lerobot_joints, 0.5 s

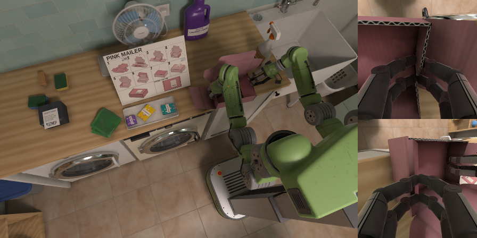R joints 6 -18 83 40 87 -128 -35, 513 -79 986, 6 64 -76, 7 76 65, 0, tips 18 -3 145, 18 7 147, -18 8 147, -18 -2 145. L joints -9 -12 74 47 43 -131 -40, 533 141 935, 11 6 -99, 9 99 7, 0, tips 17 6 147, 18 -7 146, -18 -8 145, -18 5 146. Torso joints 741. Base. Camera 64 549 2021, 34 -14 -93, -34 -94 2
{"right_j1.pos": 5.7, "right_j2.pos": -17.6, "right_j3.pos": 83.2, "right_j4.pos": 40.0, "right_j5.pos": 86.9, "right_j6.pos": -127.8, "right_j7.pos": -34.5, "right_grip.pos": 0, "right_thumb_x.pos": 18.0, "right_thumb_y.pos": -2.7, "right_thumb_z.pos": 144.8, "right_index_x.pos": 18.4, "right_index_y.pos": 6.7, "right_index_z.pos": 147.2, "right_middle_x.pos": -18.4, "right_middle_y.pos": 7.5, "right_middle_z.pos": 147.1, "right_ring_x.pos": -18.4, "right_ring_y.pos": -2.0, "right_ring_z.pos": 145.5, "left_j1.pos": -9.5, "left_j2.pos": -11.6, "left_j3.pos": 74.0, "left_j4.pos": 47.1, "left_j5.pos": 42.8, "left_j6.pos": -130.5, "left_j7.pos": -40.0, "left_grip.pos": 0, "left_thumb_x.pos": 17.4, "left_thumb_y.pos": 6.3, "left_thumb_z.pos": 146.5, "left_index_x.pos": 18.4, "left_index_y.pos": -7.2, "left_index_z.pos": 146.3, "left_middle_x.pos": -18.4, "left_middle_y.pos": -8.3, "left_middle_z.pos": 145.1, "left_ring_x.pos": -18.4, "left_ring_y.pos": 5.2, "left_ring_z.pos": 145.7, "t1.pos": 741.2, "forward.pos": 0.0, "left.pos": 0.0, "turn_left.pos": 0.0}

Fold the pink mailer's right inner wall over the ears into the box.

{"right_j1.pos": 5.7, "right_j2.pos": -17.5, "right_j3.pos": 80.9, "right_j4.pos": 40.4, "right_j5.pos": 85.4, "right_j6.pos": -126.1, "right_j7.pos": -36.5, "right_grip.pos": 0, "right_thumb_x.pos": 18.0, "right_thumb_y.pos": 22.8, "right_thumb_z.pos": 127.0, "right_index_x.pos": 18.4, "right_index_y.pos": -35.8, "right_index_z.pos": 114.2, "right_middle_x.pos": -18.4, "right_middle_y.pos": -34.5, "right_middle_z.pos": 114.1, "right_ring_x.pos": -18.4, "right_ring_y.pos": 35.1, "right_ring_z.pos": 116.0, "left_j1.pos": -9.3, "left_j2.pos": -11.1, "left_j3.pos": 72.7, "left_j4.pos": 46.5, "left_j5.pos": 42.3, "left_j6.pos": -129.8, "left_j7.pos": -40.5, "left_grip.pos": 0, "left_thumb_x.pos": 18.5, "left_thumb_y.pos": -4.6, "left_thumb_z.pos": 141.1, "left_index_x.pos": 18.4, "left_index_y.pos": 8.9, "left_index_z.pos": 138.7, "left_middle_x.pos": -18.4, "left_middle_y.pos": 4.9, "left_middle_z.pos": 139.6, "left_ring_x.pos": -18.4, "left_ring_y.pos": -8.7, "left_ring_z.pos": 139.2, "t1.pos": 740.1, "forward.pos": -0.1, "left.pos": 0.1, "turn_left.pos": 0.0}
